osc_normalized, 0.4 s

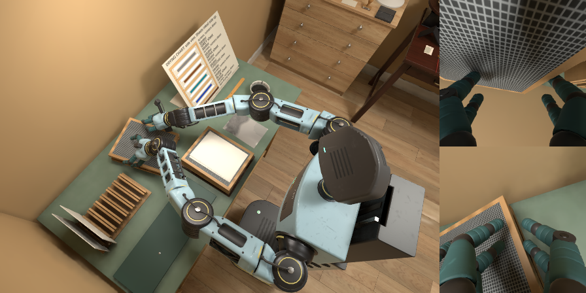R 776 -66 889, 78 14 -61, -14 -91 -39, 24, tips 18 -20 131, 19 20 131, -19 23 132, -19 -20 131. L 752 83 890, 73 14 -67, -31 94 -14, 92, tips 18 55 131, 19 -53 131, -19 -53 131, -19 53 131. Base. Camera 248 335 1853, 18 -42 -89, -88 -47 4

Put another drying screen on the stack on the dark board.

[-0.004, 0.005, 0.058, 0.000, 0.000, 0.000, 0.57, 0.000, 0.000, 0.000, 0.000, 0.000, 0.000, 0.000, -0.015, -0.006, 0.000, 0.000, 0.000, -0.003, -0.002, 0.057, 0.000, 0.000, 0.000, -0.59, 0.000, 0.010, -0.006, 0.000, -0.002, -0.002, 0.000, 0.003, -0.004, 0.000, 0.000, 0.000, 0.000, 0.000, 0.000]
